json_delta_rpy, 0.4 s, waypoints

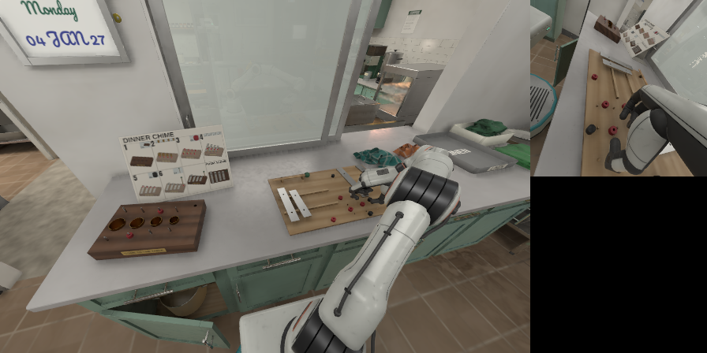R 475 -431 951, 2 4 -100, 48 88 5, 29, tips 23 31 155, 23 101 157, 9 62 105, -14 57 93, -31 55 84. Base. Camera 25 136 1563, 75 -16 -64, -21 -98 0

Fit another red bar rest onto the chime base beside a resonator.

{"arm": {"position": {"x": 0.6, "y": 2.2, "z": 0.0}, "rotation": {"roll": -0.1, "pitch": 0.1, "yaw": 0.0}, "thumb": {"thumb_x": 0.0, "thumb_y": 0.1, "thumb_z": 0.0}, "index": {"index_x": -0.3, "index_y": 0.0, "index_z": -0.1}, "middle": {"middle_x": -0.8, "middle_y": 0.3, "middle_z": -0.3}, "ring": {"ring_x": -0.1, "ring_y": 0.5, "ring_z": -0.7}, "little": {"little_x": 0.3, "little_y": -0.1, "little_z": -0.7}}}
